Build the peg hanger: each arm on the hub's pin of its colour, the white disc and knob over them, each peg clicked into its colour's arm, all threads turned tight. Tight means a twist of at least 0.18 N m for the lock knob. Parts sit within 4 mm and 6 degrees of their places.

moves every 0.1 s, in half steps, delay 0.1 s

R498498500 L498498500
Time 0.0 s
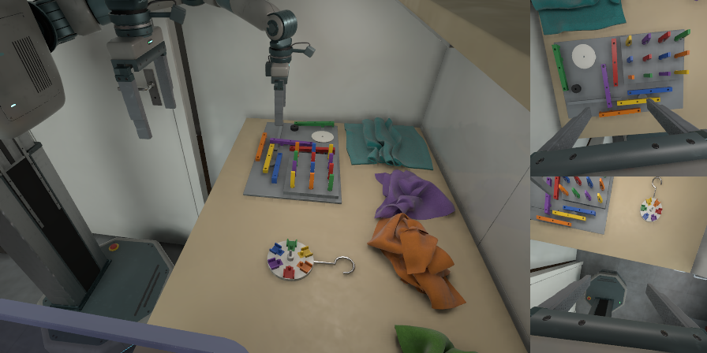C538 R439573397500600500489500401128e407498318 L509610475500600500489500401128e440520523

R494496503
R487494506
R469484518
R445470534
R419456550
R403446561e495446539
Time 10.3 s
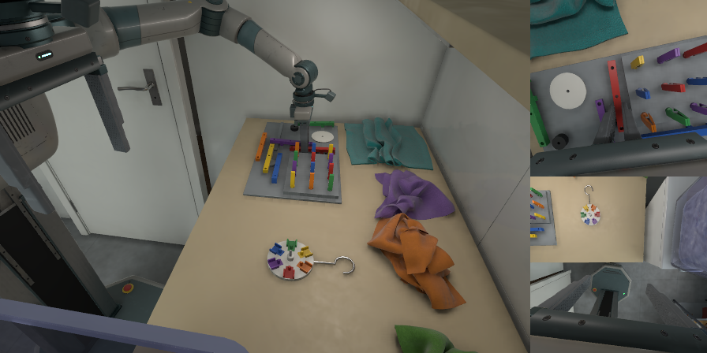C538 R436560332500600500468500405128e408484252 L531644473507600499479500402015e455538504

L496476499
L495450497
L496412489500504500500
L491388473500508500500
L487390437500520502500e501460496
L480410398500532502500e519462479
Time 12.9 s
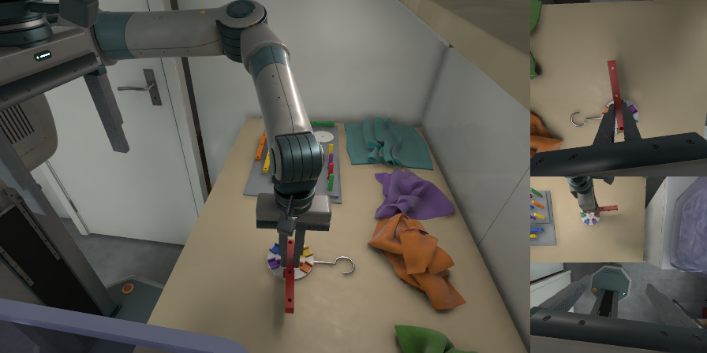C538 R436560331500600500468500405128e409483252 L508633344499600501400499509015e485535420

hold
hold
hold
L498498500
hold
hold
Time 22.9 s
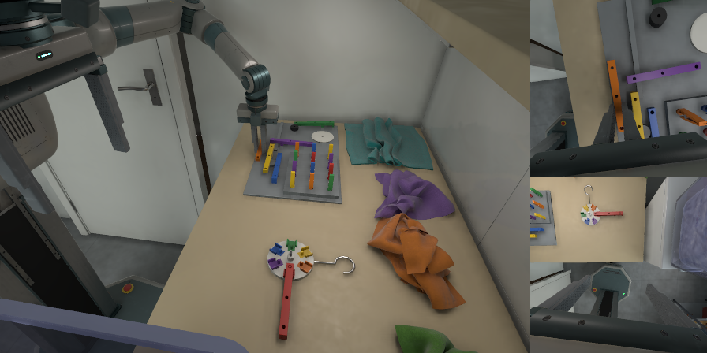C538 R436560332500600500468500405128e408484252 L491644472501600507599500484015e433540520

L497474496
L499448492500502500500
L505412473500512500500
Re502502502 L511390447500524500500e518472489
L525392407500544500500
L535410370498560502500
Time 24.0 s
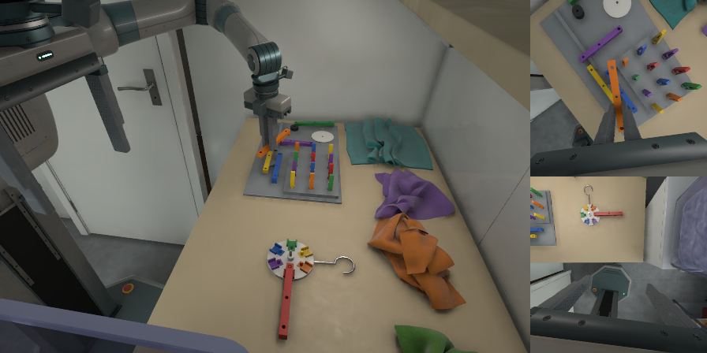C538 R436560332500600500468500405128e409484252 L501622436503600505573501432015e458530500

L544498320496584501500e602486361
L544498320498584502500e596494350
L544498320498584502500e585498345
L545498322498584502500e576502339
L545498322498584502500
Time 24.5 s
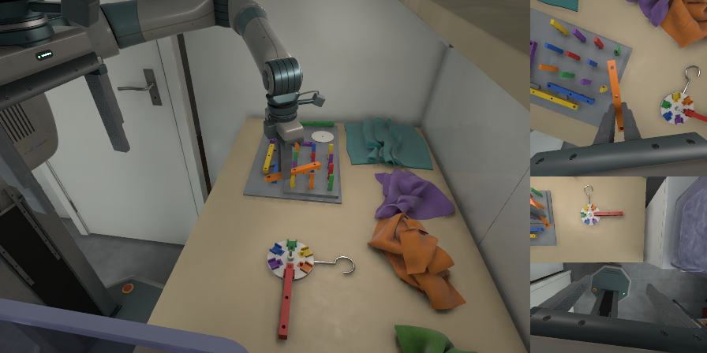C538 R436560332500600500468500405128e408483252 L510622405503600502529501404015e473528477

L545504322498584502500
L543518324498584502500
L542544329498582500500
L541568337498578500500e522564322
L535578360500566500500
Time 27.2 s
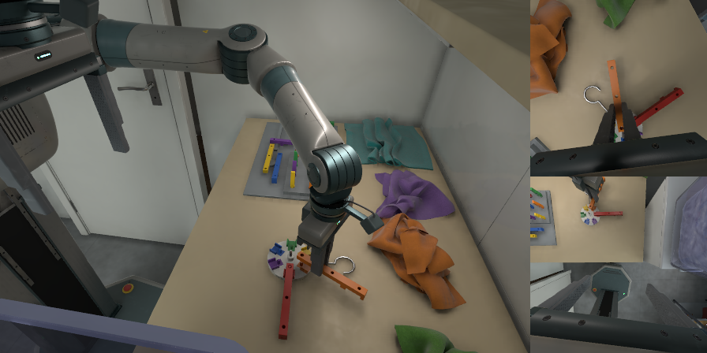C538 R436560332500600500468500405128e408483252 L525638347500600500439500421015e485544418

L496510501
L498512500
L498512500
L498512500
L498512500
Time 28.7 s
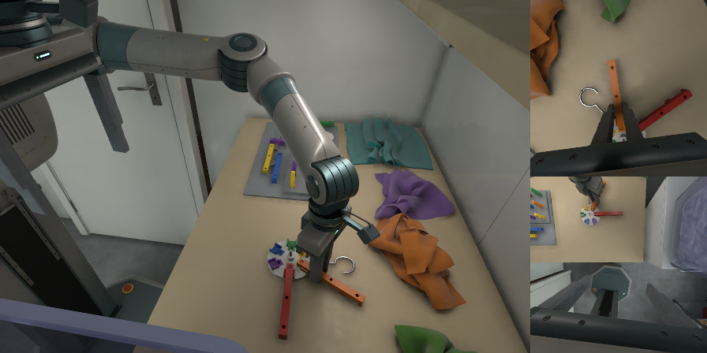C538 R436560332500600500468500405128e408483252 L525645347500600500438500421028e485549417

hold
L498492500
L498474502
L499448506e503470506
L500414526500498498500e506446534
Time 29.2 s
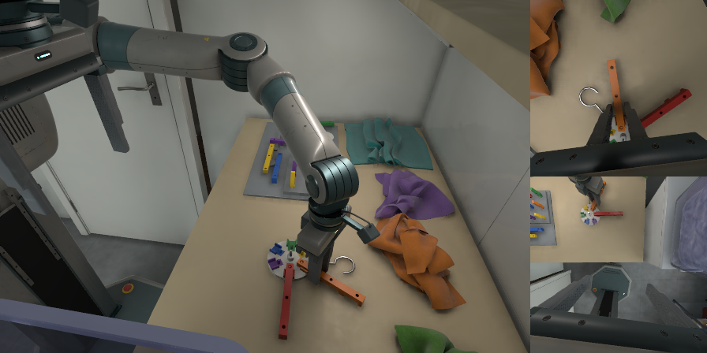C538 R436560332500600500468500405128e408483252 L525643347500600500438500421028e485549418

L502390557500496498500e507430564
L505394599500492498500e503432601
L507414635500488498503e497444626
L508448663502486498500e489462640
L510472675502486498500e480476645
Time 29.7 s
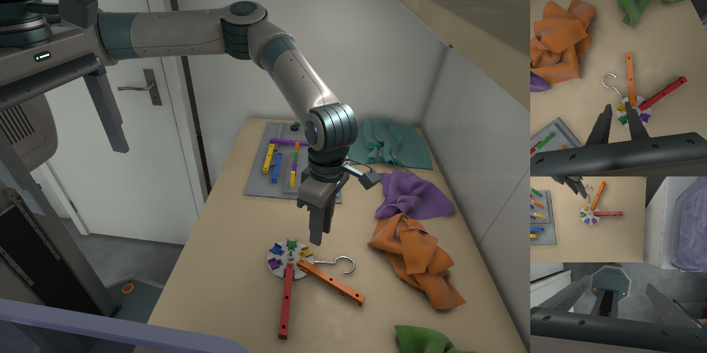C538 R436560332500600500468500405128e408483252 L526626363502600499442501419031e486536433

L511488681502486500500e470488647
L511496683502484498500e467496638
L509498683502484498500e458496635
L509500683502484498500
L509498681502484498500
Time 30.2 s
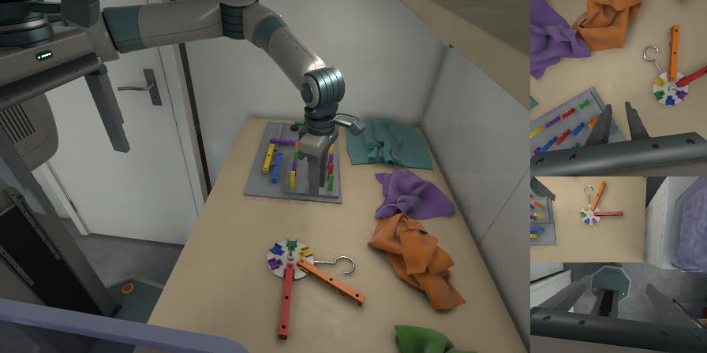C538 R436560332500600500468500405128e408484252 L529624399504600500451502413031e480532463

L511498683502484498500
L511498681504484497500e443502603
L511498681504484497500
L509498681504484497500
L509498681504484497500
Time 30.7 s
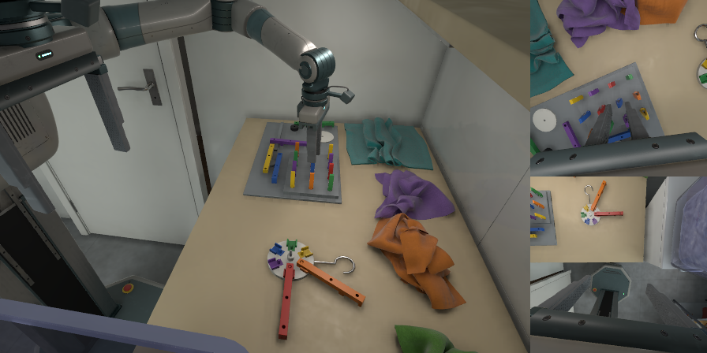C538 R436560332500600500468500405128e408484252 L532624435506600502461504408031e468533487

L509498683504484497500e441510573
L511498683504484497500e442506565
L511496683504484497500e447506556
L511498681503486495500e452510549
L511498681503486495500e460512539
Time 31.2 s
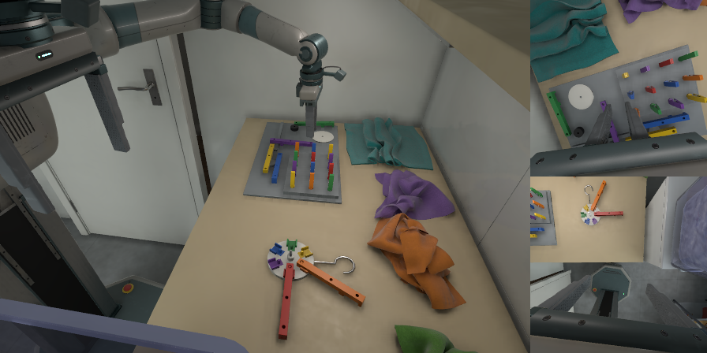C538 R436560332500600500468500405128e408483252 L534624472507600504471506404031e456534503

L509502681503484495500e471510529
L510518677504484497500
L509536669504486497500
L507552647504488497500
L506556619504490497500
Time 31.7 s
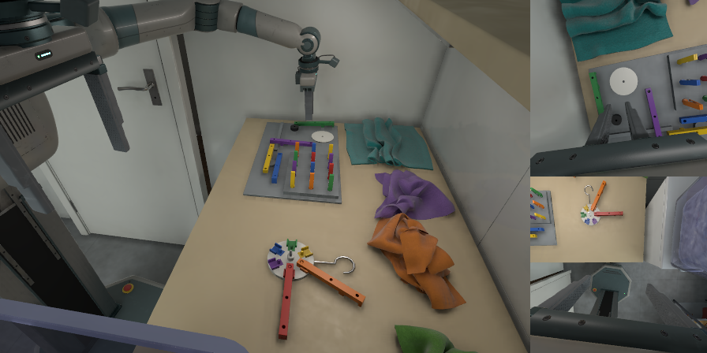C538 R436560332500600500468500405128e408484252 L537628507508600506481507402031e449537509

L504544581
L502528546502496498500
L499512520502498498500
hold
hold
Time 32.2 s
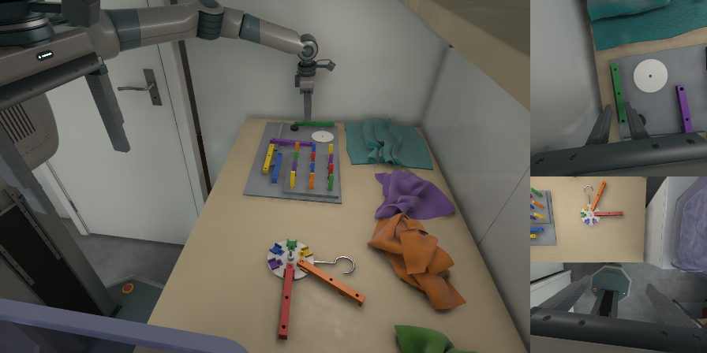C538 R436560332500600500468500405128e408484252 L538635521509599507485508402031e451542508

hold
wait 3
L497496494
hold
L497496494
hold
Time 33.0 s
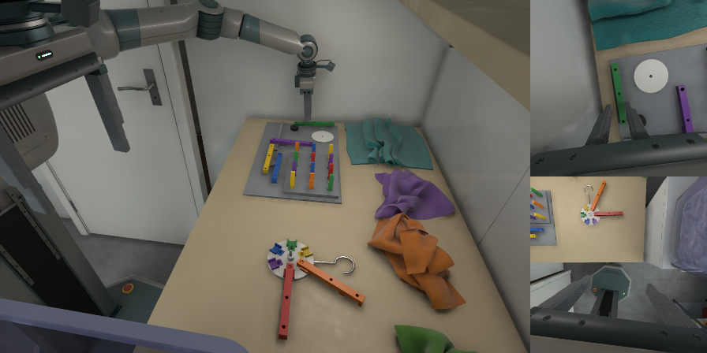C538 R436560332500600500468500405128e408484252 L538635521509599507485508402031e450542508

hold
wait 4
L497506496
L495518495
L495530495
L495536497
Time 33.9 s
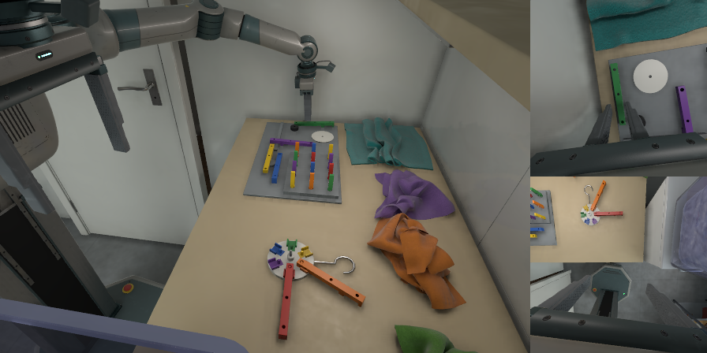C538 R436560332500600500468500405128e408484252 L538636520509599507485508402031e451543507

L498532498
L498524498
L498514498
L498508498
hold
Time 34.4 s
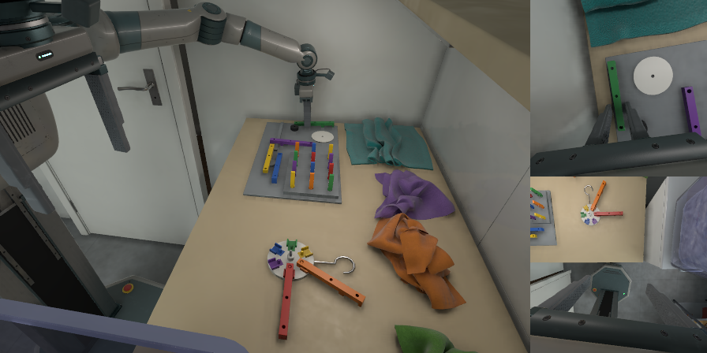C538 R436560332500600500468500405128e408484252 L538643520509599507485508402031e452546506

hold
hold
L496496499502500502469
hold
hold
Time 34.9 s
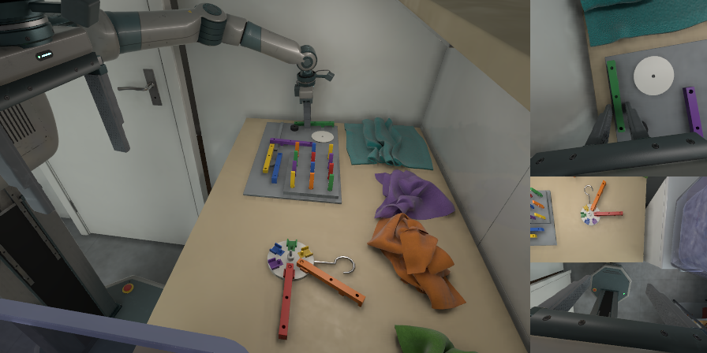C538 R436560332500600500468500405128e408484252 L538644520509599507485509402029e452546506

L498496498
hold
hold
L498474498
L495448493500498498500e495474509
L492412475498492498500
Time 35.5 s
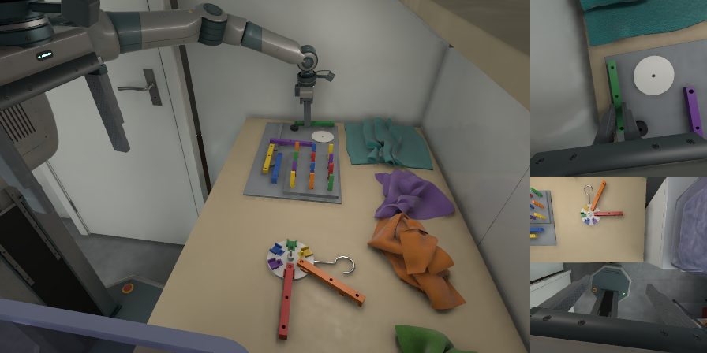C538 R436560332500600500468500405128e408484252 L538643520508599508485509402015e453546506

L485388448498484500500
L480388408498470502500
L474406373496460503500
L469438345497450505500e509472490
L467466329496446503500e523478480
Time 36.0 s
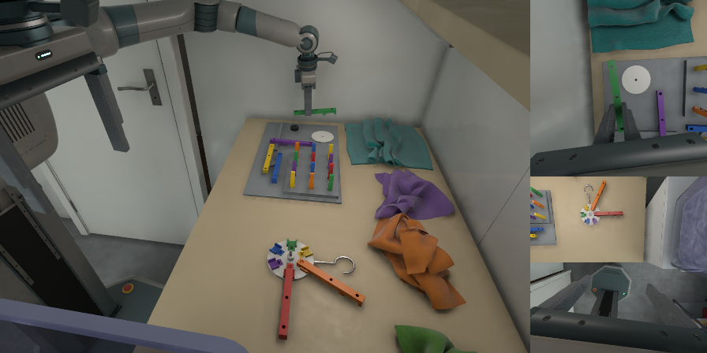C538 R436560332500600500468500405128e408483252 L536625508507599508498508400015e448537510

L465484321494444503500e537480467
L463492322494444503500
L465496319494444503500
L463498320494442503500
L465498317494442503500e560490435
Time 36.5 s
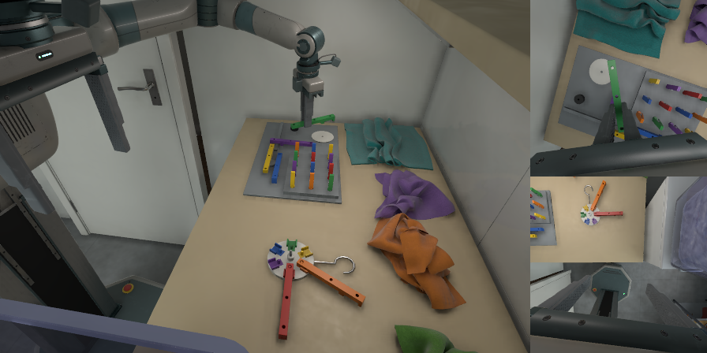C538 R436560332500600500468500405128e408484252 L530620474503600508535506407015e453533505

L465498319494442501500e559486431
L465496319494444501500
L465496319494444499500
L465496319494442499500
L467498319494442499500e562490402
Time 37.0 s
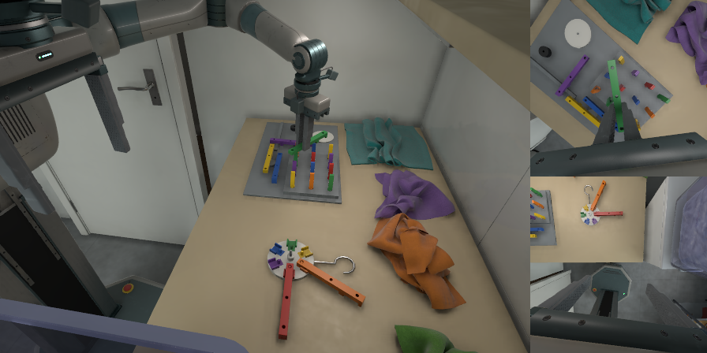C538 R436560332500600500468500405128e408484252 L524621438500600505568504427015e464531492

L467498321494442499500
L467498321494444499500
L468508323496444499500
L468520327496446499500e552508375
L471546345496450499500
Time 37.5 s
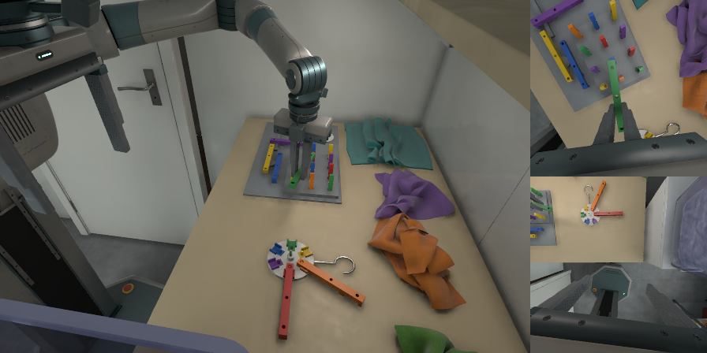C538 R436560332500600500468500405128e408483252 L518621403499600501591501459015e476529472

L475566368495458497500
L482576406496470499500
L488570439498480498500
L493552469
L494532487
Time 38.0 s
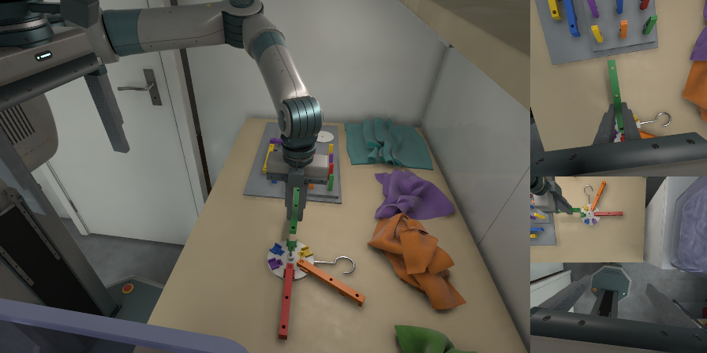C538 R436560332500600500468500405128e408484252 L514633378500600500599500485015e483536452

hold
L498504498
hold
hold
hold
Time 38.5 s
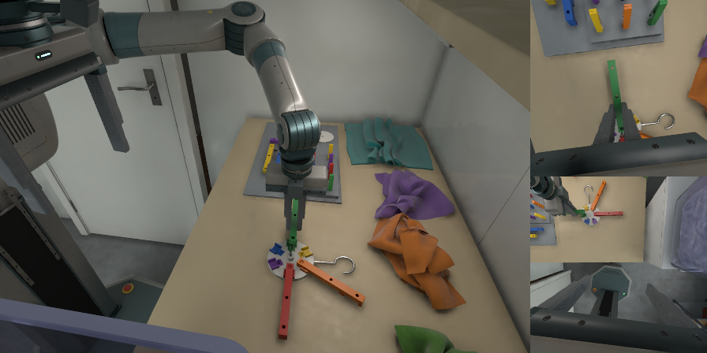C538 R436560332500600500468500405128e408484252 L513637376500600499599500487015e483538450

hold
hold
hold
L496498503
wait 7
L496500501
L494504503
L494508503
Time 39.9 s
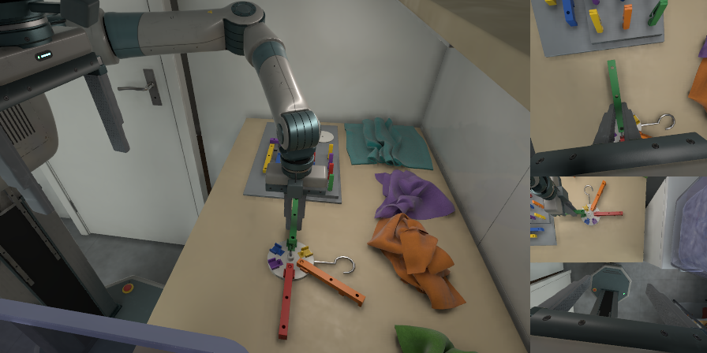C538 R436560332500600500468500405128e408484252 L513637377500600499599500487015e483538451

L496510503
L496512501
L498512500
L498512498
L498510498e502506489
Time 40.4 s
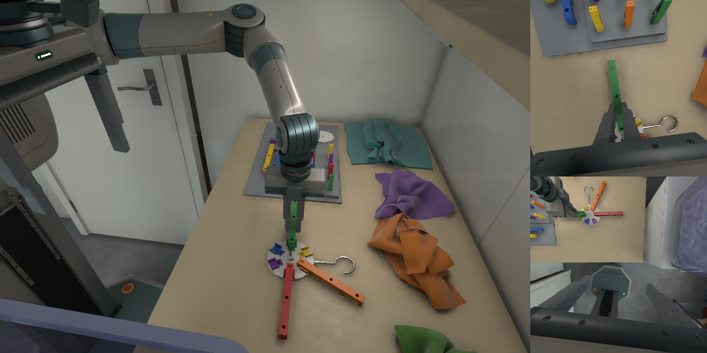C538 R436560332500600500468500405128e408484252 L513640377500600499599500487015e483540451

L498510498e502506489
L498510500e502504489
L498512500
L498512500
L496512501
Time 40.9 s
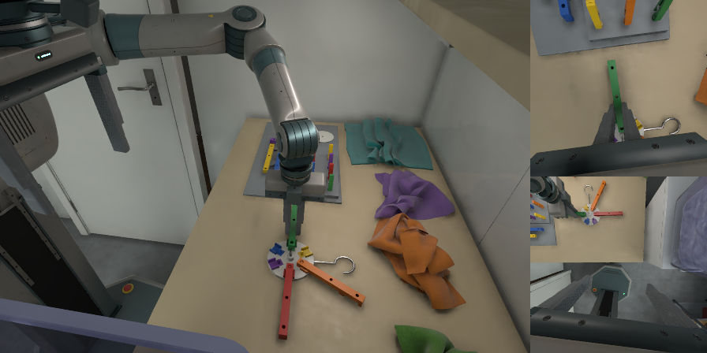C538 R436560332500600500468500405128e408484252 L513643377500600499599500487015e484541450

L496512501
L496510501
hold
hold
L498500498
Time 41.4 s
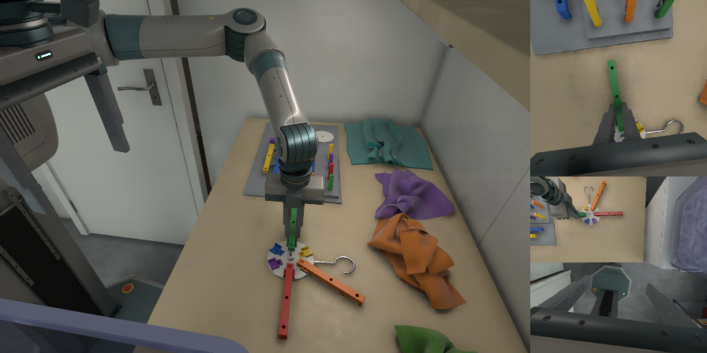C538 R436560332500600500468500405128e408484252 L513645377500600500599500487015e484542449

hold
hold
L498500498498500500513
hold
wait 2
L498488500
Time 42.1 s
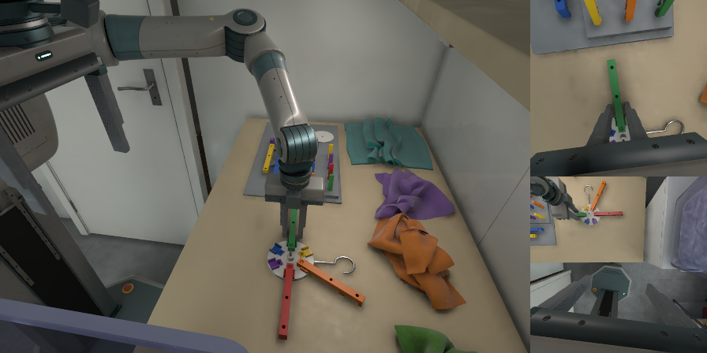C538 R436560332500600500468500405128e408484252 L513645377500600499599500487028e484542450

L498470502
L495450509
L492436526
L485436555502502500494
L479452591e476466583
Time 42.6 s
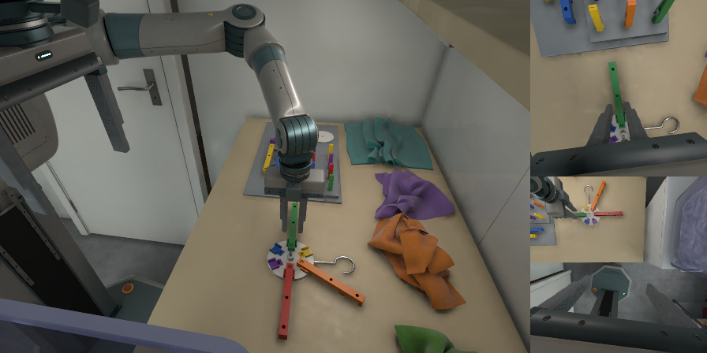C538 R436560332500600500468500405128e408484252 L512639378500600499599500487028e483539452

L470474623e462478612
L466488646500502500500e449486630
L462496657e440496634
L463498661500502502500e430500636
L461500663500502502500e423502629
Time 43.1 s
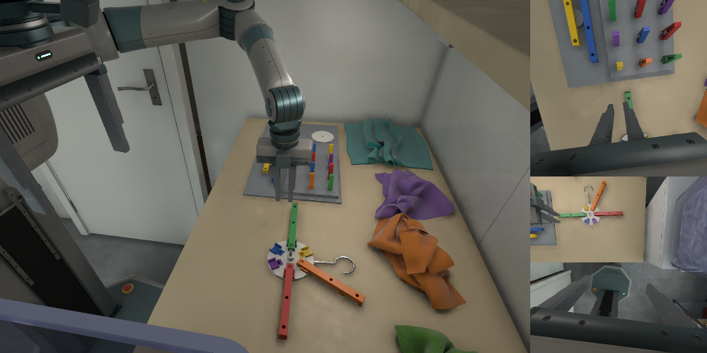C538 R436560332500600500468500405128e408484252 L508633401501600499599499485022e475534475

L461498663500504502500
L463500661
L463500652
L466500636502502500500
L471500613
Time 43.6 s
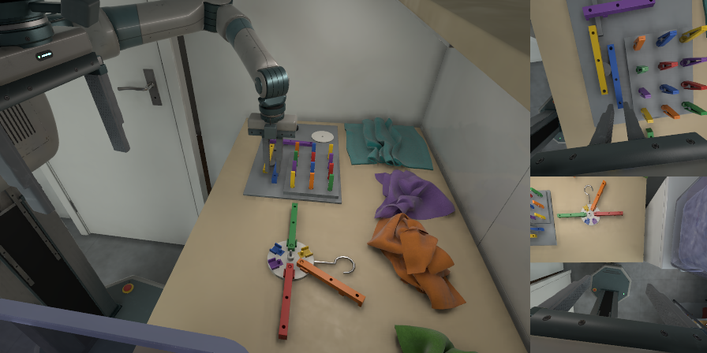C538 R436560332500600500468500405128e408484252 L501634434500600498599500483022e457535501

L478500583502502500500e449502545
L486500551e470498525
L493500528
hold
L497498505
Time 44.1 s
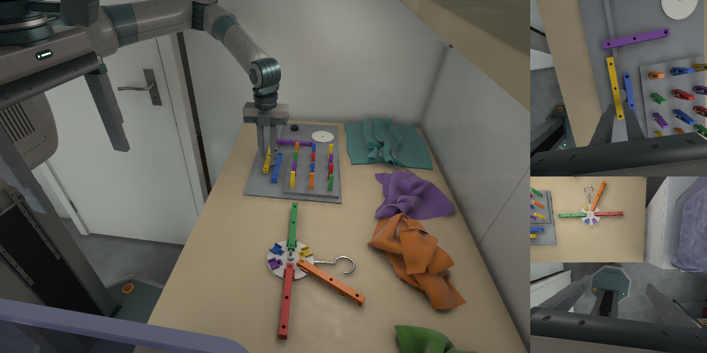C538 R436560332500600500468500405128e408484252 L497634450500600499598500482022e446536512

hold
hold
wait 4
L497498496
hold
hold
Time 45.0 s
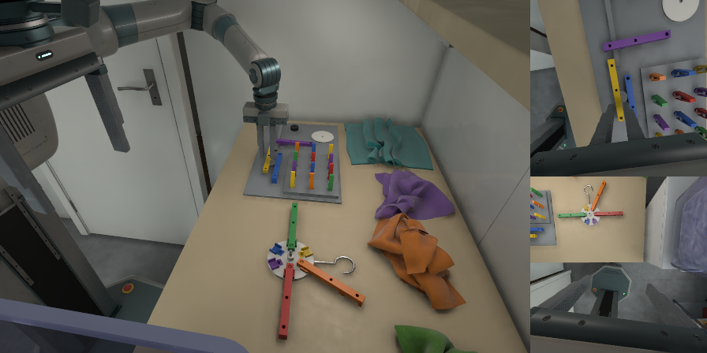C538 R436560332500600500468500405128e408484252 L497634451500600499598500482022e445536512

hold
L498496498
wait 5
L500504512510496498500
L502510524516494497500
L502512524516494497500
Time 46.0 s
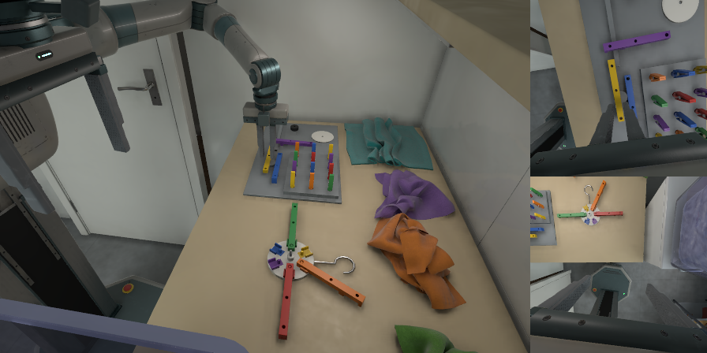C538 R436560332500600500468500405128e408484252 L497635452500600501599500483022e446536512

L501512516
L499520506
L498528502
L498528500
L498524498
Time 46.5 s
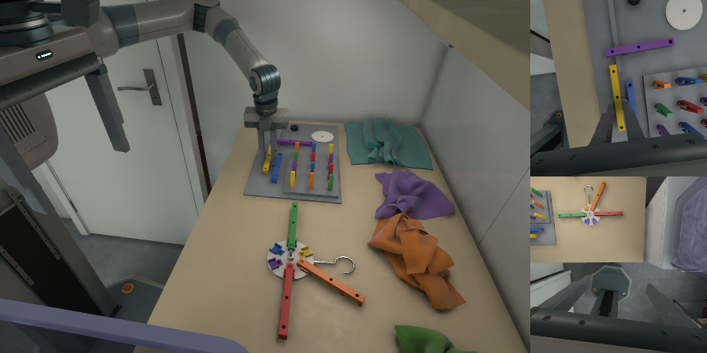C538 R436560332500600500468500405128e408484252 L498639454501600507599500485022e447537510

L498516498
L498508498
hold
hold
L498498498500500500478
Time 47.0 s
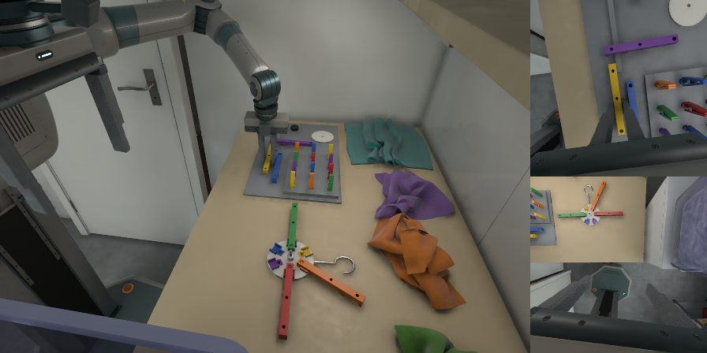C538 R436560332500600500468500405128e408484252 L498642454501600507599500485022e448538510

hold
hold
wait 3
L498478498
L499454494
L505418479500506500500
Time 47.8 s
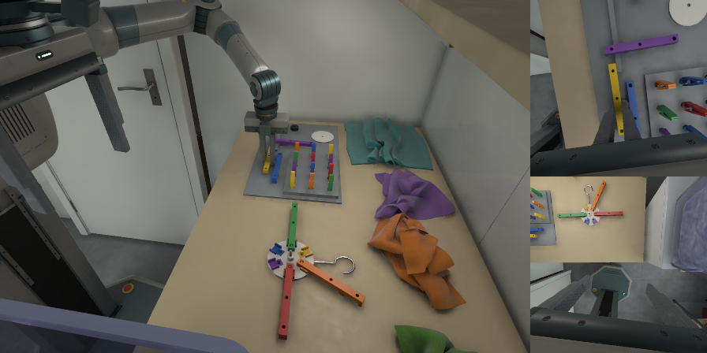C538 R436560332500600500468500405128e408484252 L498642454501600507599500485015e448538510

L513396455500514500500e516464485
L525396419500528500500e544456458
L539412386498538502500
L547444360498548502500
L555468345496552503500
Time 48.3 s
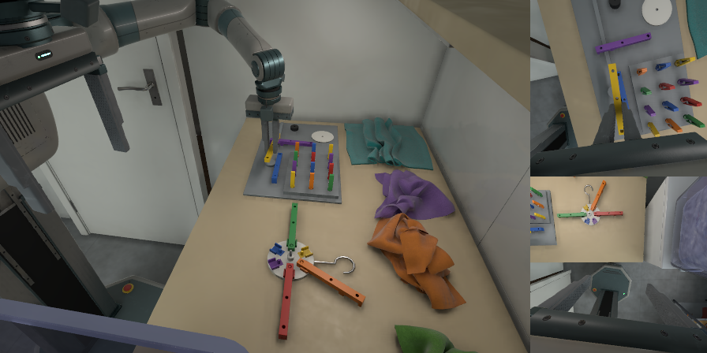C538 R436560332500600500468500405128e408484252 L501625444502600506596500473015e453532506

L555486336496554501500
L555494334496554501500e594490362
L553498335496556501500e587496355
L555500334496556501500e578498351
L555512334496556501500
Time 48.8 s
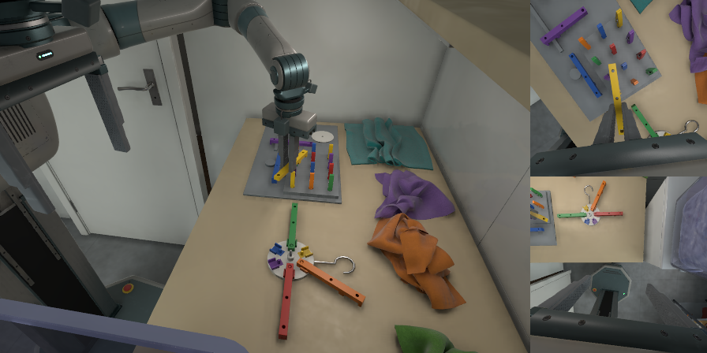C538 R436560332500600500468500405128e408484252 L514621409501600504578501437015e475528475

L555526334496556501500
L552550341496554503500
L549570350496550501500
L541576373496542501500
L531570399498534500500e515556384
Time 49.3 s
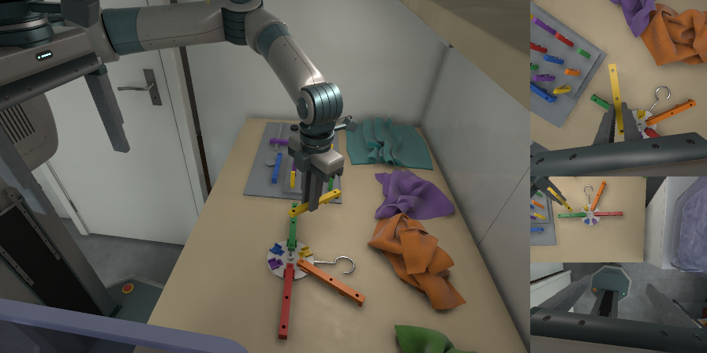C538 R436560332500600500468500405128e408483252 L525630378500600501550501413015e485537444

L519548434498522498500
L512530463498514498500
hold
L501504496
hold
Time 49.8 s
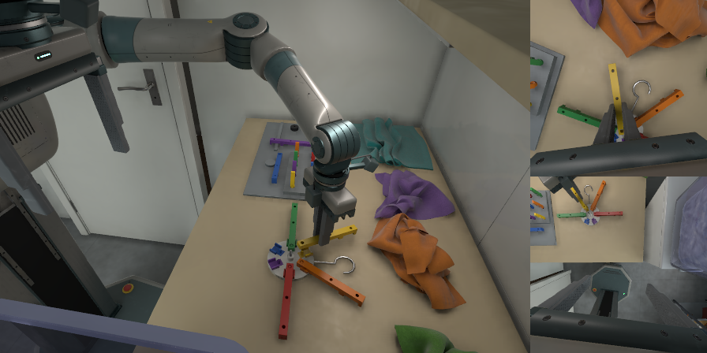C538 R436560332500600500468500405128e408483252 L529638366500600500538500407015e486542435

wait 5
L498498500
hold
L498498502
hold
hold
hold
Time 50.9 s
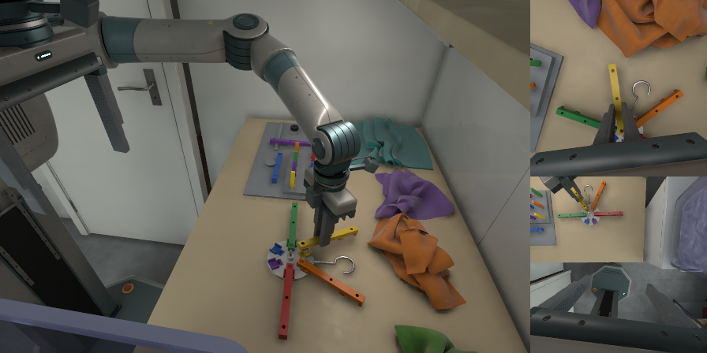C538 R436560332500600500468500405128e408484252 L529638366500600500538500407015e486542435

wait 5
L496500499
L496504499
L495510497
L498512498
L498512498
L498512500
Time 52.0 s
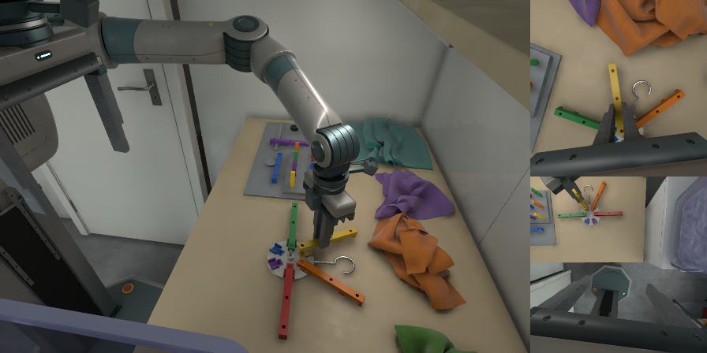C538 R436560332500600500468500405128e408484252 L529640366500600500538500407015e486543434

L498512500
L498512500
L498512500
L496512501
L496512501
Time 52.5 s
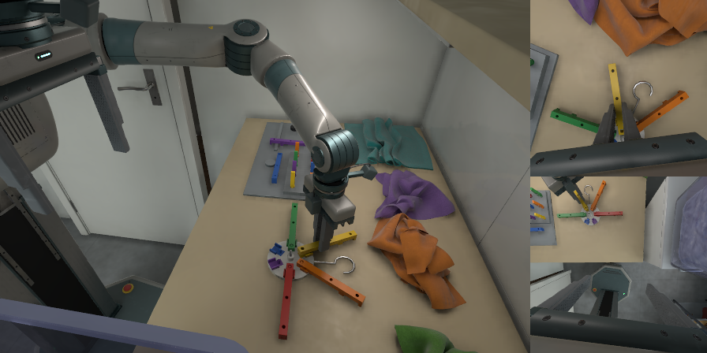C538 R436560332500600500468500405128e408484252 L529643366500600500538500407015e485545434

L496514501500502502500
L498498500500500500500
L498494500500500502500
hold
hold
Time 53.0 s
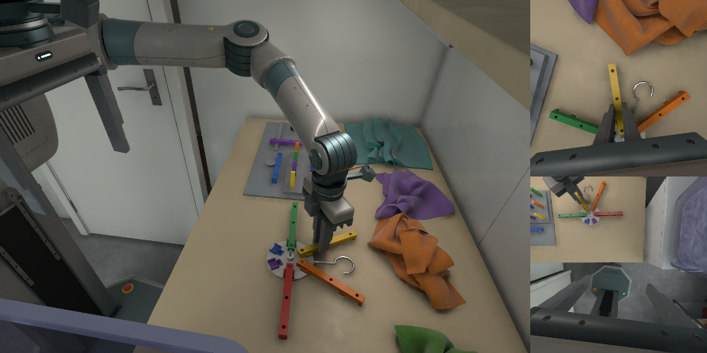C538 R436560332500600500468500405128e408484252 L529643366500600500537500407015e485546433

hold
hold
L496480499498502500500
L496468499
L496468499
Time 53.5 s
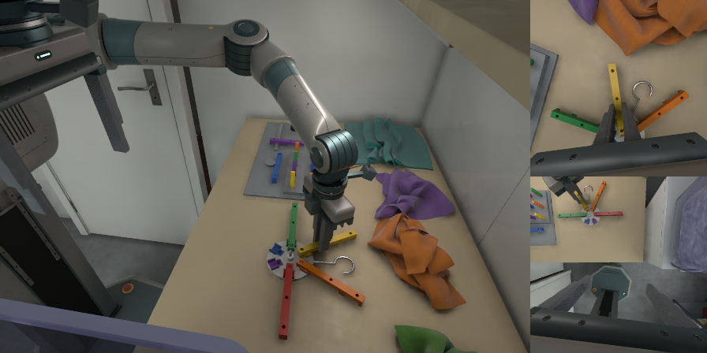C538 R436560332500600500468500405128e408484252 L529642366500600500537500407015e485545433

L496480501
hold
hold
L498496500
hold
hold
